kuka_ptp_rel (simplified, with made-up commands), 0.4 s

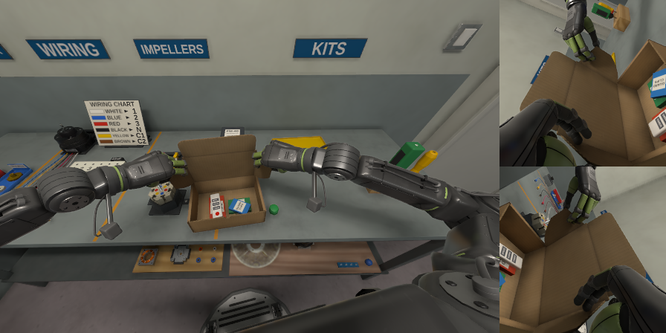R joints 44 65 -47 135 50 -42 -4, 448 -141 191, 60 10 -80, 33 88 35, 29, tips 15 24 124, 24 68 125, 7 68 125, -10 40 66, -22 39 60. L joints 72 68 -77 126 71 -27 -21, 464 132 192, 58 -19 -79, -16 93 -34, 29, tips 14 -25 124, 24 -69 125, 6 -69 125, -10 -40 66, -21 -39 59. Torso joints 398. Base. Head -12 46. Camera 100 -17 568, 68 -14 -72, -21 -98 0

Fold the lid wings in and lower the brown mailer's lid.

R: PTP_REL {A1 -1.42, A2 -9.21, A3 1.27, A4 4.43, A5 -17.47, A6 -18.28, A7 17.17}
R: GRIP(27.5)
R: SET_thumb({thumb_x -0.4, thumb_y 0.6, thumb_z 1.1})
L: PTP_REL {A1 -5.68, A2 -5.67, A3 5.68, A4 7.26, A5 -31.11, A6 -17.45, A7 35.47}
L: GRIP(28.0)
L: SET_middle({middle_x 1.0, middle_y 1.8, middle_z 0.9})
